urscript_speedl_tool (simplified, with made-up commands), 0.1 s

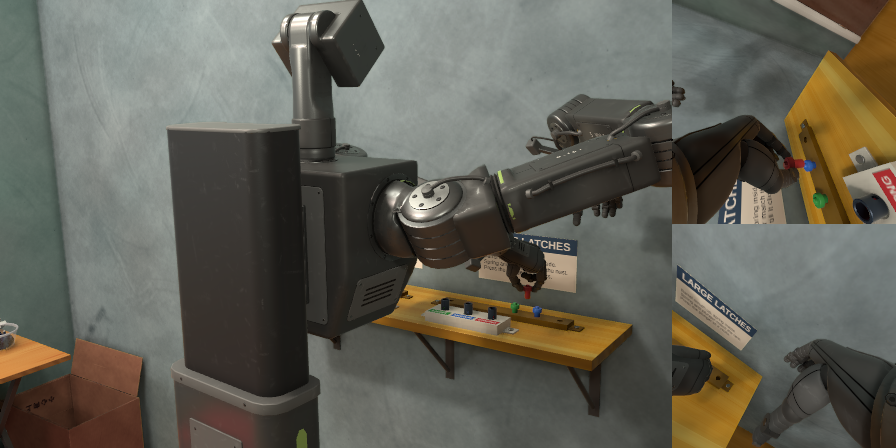R 446 267 1306, 0 100 0, 67 0 74, 81, tips 13 -10 103, 18 89 104, 3 90 105, -11 90 102, -24 88 86. L 361 421 1387, 18 84 52, -95 1 32, 4, tips 13 -26 104, 13 -51 106, 5 -33 73, -8 -33 52, -17 -33 47. Camera 504, -1 20 98, 100 3 0

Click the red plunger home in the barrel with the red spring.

right: speedl(in_tool([0.000, 0.000, 0.000, 0.00, 0.00, 0.00]), a=5)
right: rq_move(0)
right: set_thumb([0.000, 0.000, 0.000])
right: set_index([0.000, 0.000, 0.000])
right: set_middle([0.000, 0.000, 0.000])
right: set_ring([0.000, 0.000, 0.000])
right: set_little([0.000, 0.000, 0.000])
left: speedl(in_tool([0.053, 0.145, -0.008, 0.03, 0.04, 0.04]), a=5)
left: rq_move(255)
left: set_thumb([0.000, 0.000, 0.000])
left: set_index([0.000, 0.000, 0.000])
left: set_middle([0.000, 0.000, 0.000])
left: set_ring([0.000, 0.000, 0.000])
left: set_little([0.000, 0.000, 0.000])
